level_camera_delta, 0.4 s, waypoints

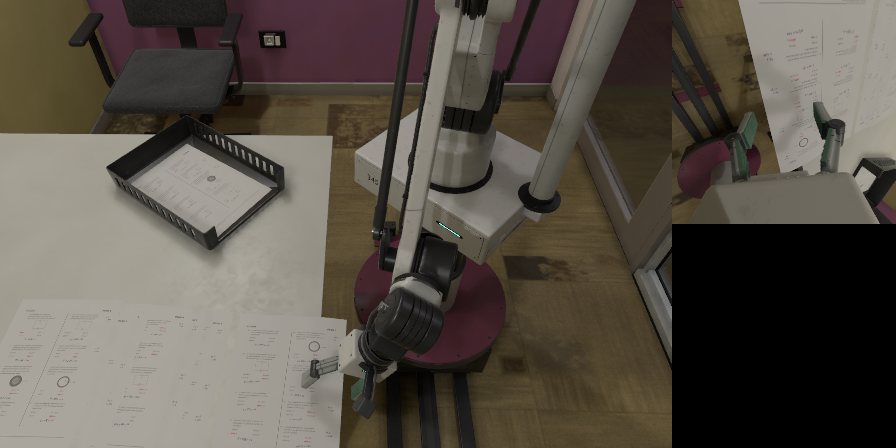R -25 858 379, -47 88 1, -88 -47 3, 83. Base. Camera 1623, -1 75 66, 100 2 0

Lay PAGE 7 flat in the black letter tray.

R480508500502500536488 B500500500
